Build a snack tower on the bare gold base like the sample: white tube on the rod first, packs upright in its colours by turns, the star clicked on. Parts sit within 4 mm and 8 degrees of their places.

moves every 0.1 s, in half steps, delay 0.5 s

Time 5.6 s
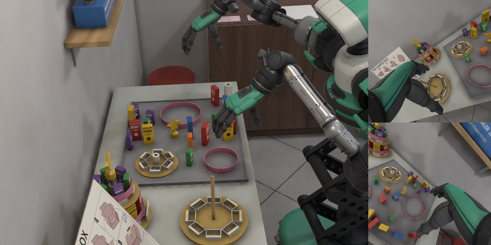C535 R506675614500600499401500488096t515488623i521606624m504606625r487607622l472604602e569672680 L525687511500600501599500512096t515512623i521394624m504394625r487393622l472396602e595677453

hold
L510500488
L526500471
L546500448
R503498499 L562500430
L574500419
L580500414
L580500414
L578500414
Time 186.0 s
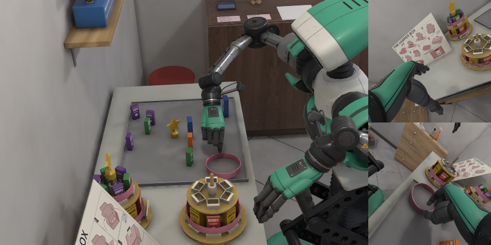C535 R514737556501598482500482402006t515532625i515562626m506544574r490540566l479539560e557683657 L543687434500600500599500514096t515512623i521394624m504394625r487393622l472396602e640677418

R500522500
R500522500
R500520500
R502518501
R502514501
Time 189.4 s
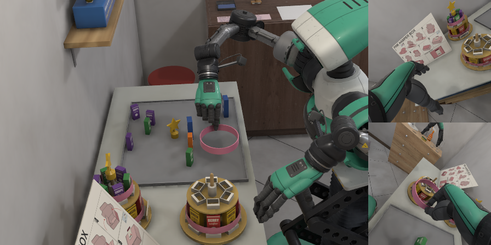C535 R510699534501599486495486401000t515542624i516553626m507544563r490541556l478541551e541670644 L543687434500600500599500514096t515512623i521394624m504394625r487393622l472396602e640677418

R489594450
R495604482499502502500
R499590497
R499556502
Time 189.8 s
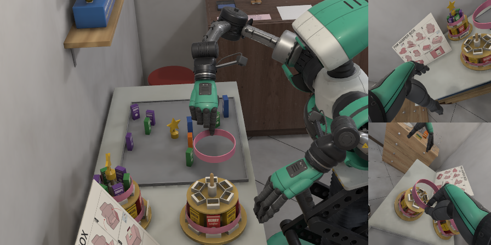C535 R506689511501600490490490401000t515542624i516553626m507545563r490543556l478542551e530658622 L543687434500600500599500514096t515512623i521394624m504394625r487393622l472396602e640677418

R499526502
hold
hold
hold
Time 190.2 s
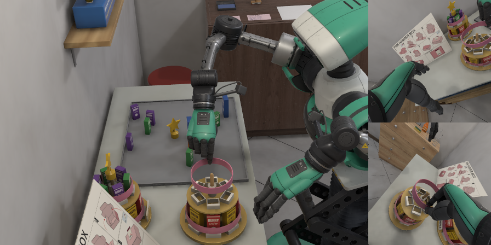C535 R504706501500600492487492401000t515542624i516553626m507545563r490543556l478542551e525661611 L543687434500600500599500514096t515512623i521394624m504394625r487393622l472396602e640677418

R503504505489500501500e505502518
R503510509483500501500
R501510509485500500500
R499506504494500500500
R500510500
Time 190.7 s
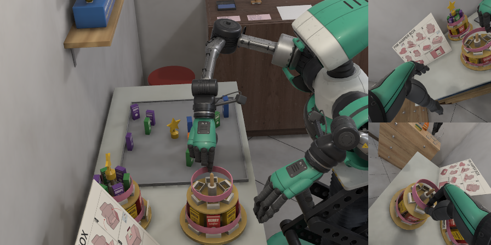C535 R504712501500600491487491401000t515542624i516553626m507545563r490543556l478542551e525664611 L543687434500600500599500514096t515512623i521394624m504394625r487393622l472396602e640677418

R501514498
R500514500
R500512500t504514495
hold
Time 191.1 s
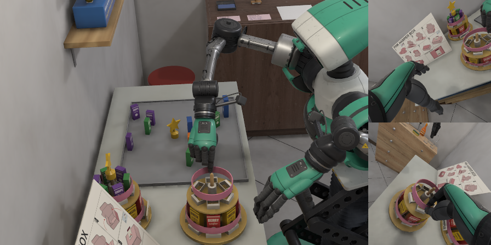C535 R504713502499599483487483402000t515542624i516553626m507545563r490543556l478542551e525666616 L543687434500600500599500514096t515512623i521394624m504394625r487393622l472396602e640677418

hold
hold
Rt502508498i501493498
Rt500501500i500501500
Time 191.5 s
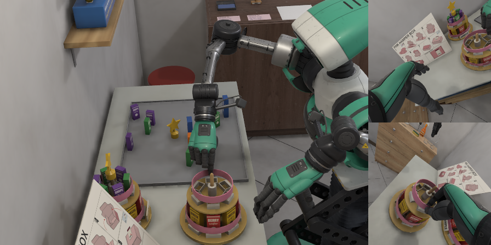C535 R504716502499598483487483402000t515542624i516553626m507545563r490543556l478542551e525668616 L543687434500600500599500514096t515512623i521394624m504394625r487393622l472396602e640677418

Rt500499500
Rt500498500i500501500
Rt500498500i500501500
Rt501497500i500502500
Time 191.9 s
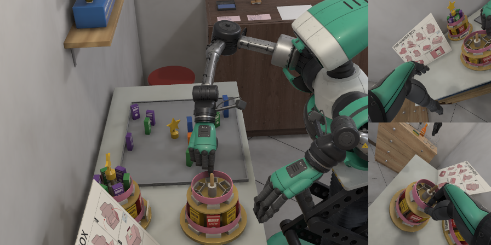C535 R504716502499598483487483402000t515542624i516553626m507545563r490543556l478542551e525668616 L543687434500600500599500514096t515512623i521394624m504394625r487393622l472396602e640677418

Rt501492499i499508499m500500502r500498504l500499503
Rt500487499i498513499m500499507
Rt500486500i499514500m500500505r500498507l501498506
Rm500500503l500499503
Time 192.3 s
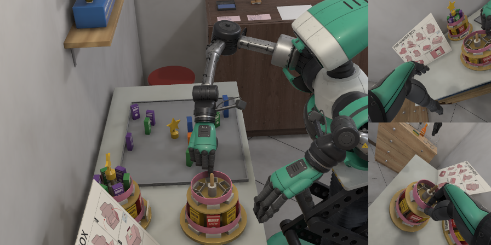C535 R504716502499598482487483402000t515540625i516555626m507545563r490543556l478542551e525668616 L543687434500600500599500514096t515512623i521394624m504394625r487393622l472396602e640677418

Rm500499504r500500504l500500503
Rt500498500r500500502l500500502
Rm500499504r500500502
Rr500500502
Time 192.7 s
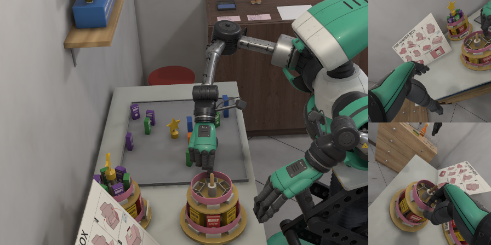C535 R504716502499598482487483402009t515530624i515564625m507544567r490541559l478541553e525668616 L543687434500600500599500514096t515512623i521394624m504394625r487393622l472396602e640677418

Rm500501502l500500501
hold
hold
R499498502
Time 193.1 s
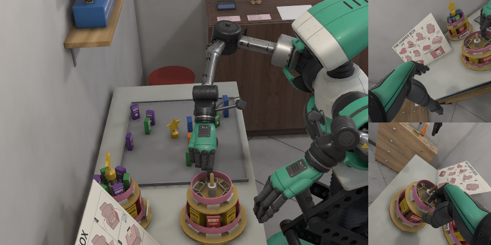C535 R504716502499598482487483402019t515523624i515571626m507543572r490541564l478540558e525668616 L543687434500600500599500514096t515512623i521394624m504394625r487393622l472396602e640677418

Rl501499501
R502496501
R502492501
R500484500
R499468502
R499448504
R491444527502504501500
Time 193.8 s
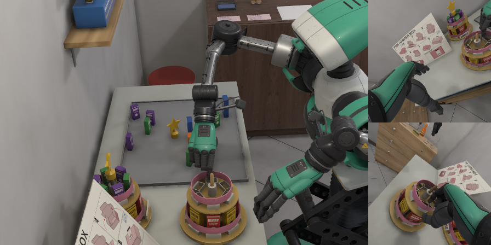C535 R504716502499598482487483402019t515523624i515571626m507544574r490541566l479539559e525668616 L543687434500600500599500514096t515512623i521394624m504394625r487393622l472396602e640677418

R479458565506508500500e522480543
R468480599511512499500e532488565
R462502618513516498500e538500573
R461524622513516498500e538514571
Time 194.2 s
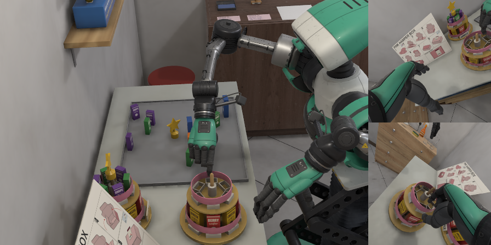C535 R504711502499598482487482402019t515523624i515571626m507544574r490541566l479539560e525667616 L543687434500600500599500514096t515512623i521394624m504394625r487393622l472396602e640677418

R459540621513516498500e539522567
R462560612513514498500e535526555
R467574598511512497500e532526546
R476578574509508499500
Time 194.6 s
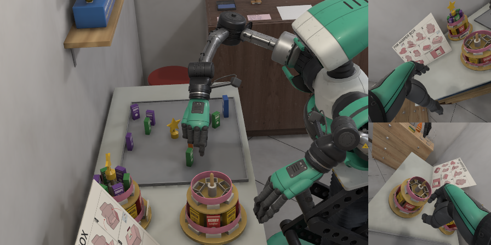C535 R499704517498599487481487403019t515523624i515571626m507544574r490541566l479539560e530664625 L543687434500600500599500514096t515512623i521394624m504394625r487393622l472396602e640677418

R487572542506506500500
R495550515
R499524504
R500504500500500500500
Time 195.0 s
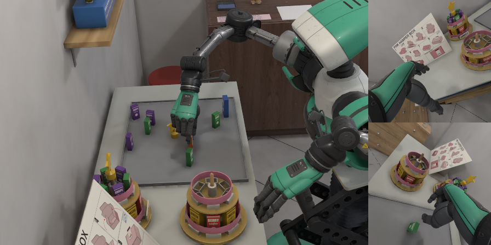C535 R491714542499600496470496405019t515523624i515571626m507544574r490541566l479539560e538668639 L543687434500600500599500514096t515512623i521394624m504394625r487393622l472396602e640677418

hold
hold
R500506500
R500512500
